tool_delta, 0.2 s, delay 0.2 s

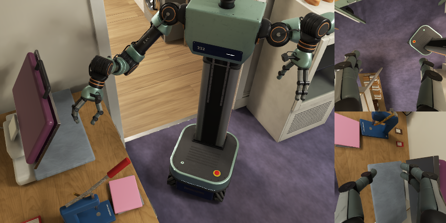R -334 989 870, -35 77 -53, -78 -55 -29, 52, tips 0 -39 146, 12 30 147, -12 31 147. L 463 814 889, -14 97 -22, -23 18 96, 126, tips 0 75 145, 12 -74 147, -12 -74 147. Camera 1301, 0 73 68, 100 -1 0

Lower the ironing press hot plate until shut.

R454564430483478492478t500513498i500492498m500492499 L500500500500500500500
